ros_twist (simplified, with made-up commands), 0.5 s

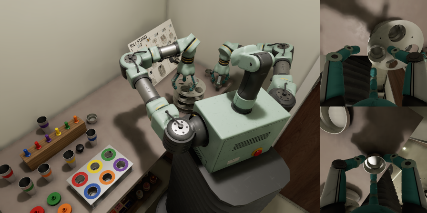R 526 -329 31, 0 0 -100, -94 -35 0, 49, tips 0 -30 147, 30 17 146, -29 17 147. L 428 -20 184, 0 0 -100, 86 -51 0, 73, tips 0 44 147, 38 -22 147, -39 -22 147. Base. Camera -360 479 969, 63 -30 -72, -39 -92 4

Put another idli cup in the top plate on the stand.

right_twist: {linear: {x: -0.013, y: 0.043, z: 0.106}, angular: {x: 0.00, y: -0.01, z: 0.05}}
right_gripper: {position: 0.033}
right_thumb: {thumb_x: 0.000, thumb_y: 0.004, thumb_z: -0.001}
right_index: {index_x: -0.005, index_y: -0.003, index_z: -0.001}
right_middle: {middle_x: 0.005, middle_y: -0.002, middle_z: -0.002}
left_twist: {linear: {x: 0.034, y: 0.217, z: -0.038}, angular: {x: 0.00, y: -0.01, z: -0.13}}
left_gripper: {position: 0.074}
left_thumb: {thumb_x: 0.000, thumb_y: 0.000, thumb_z: 0.000}
left_index: {index_x: 0.000, index_y: 0.000, index_z: 0.000}
left_middle: {middle_x: 0.000, middle_y: 0.000, middle_z: 0.000}
cmd_vel: {linear: {x: 0.000, y: 0.000}, angular: {z: 0.000}}
